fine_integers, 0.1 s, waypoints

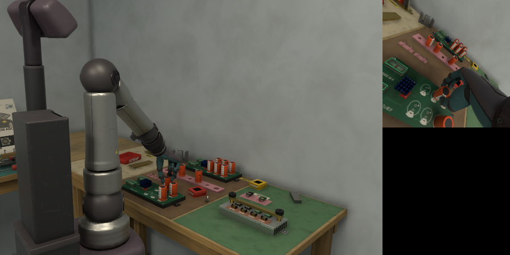R 412 204 73, 0 0 -100, 98 18 0, 21, tips 14 28 124, 25 64 126, 5 63 125, -10 43 56, -22 41 51. Base. Camera -333 -884 574, 60 77 -22, 79 -62 2
41228,20444,7277,20111,24129,-2,2082,1415,2796,12443,2471,6444,12601,531,6312,12515,-999,4283,5573,-2167,4139,5070,0,0,0

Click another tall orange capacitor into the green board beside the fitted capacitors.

41032,20414,6923,20355,24003,249,687,1913,5895,11244,2078,4594,11902,531,5013,11916,-1012,4312,5552,-2060,3970,5232,-12,-10,0
